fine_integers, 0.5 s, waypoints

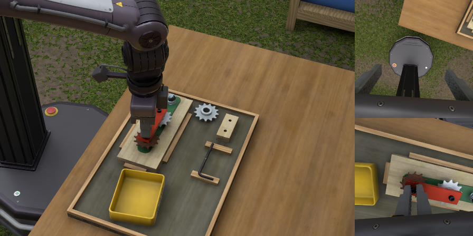R 399 -398 80, -1 0 -100, -10 100 0, 8. L 308 -8 314, 0 0 -100, 0 -100 0, 110. Camera 567 -1182 956, -9 68 -72, 99 14 1
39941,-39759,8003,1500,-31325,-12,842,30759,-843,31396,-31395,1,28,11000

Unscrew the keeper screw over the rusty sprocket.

39965,-39761,7979,18325,-25503,-41,42,30765,-847,31390,-31404,-1,15,11000
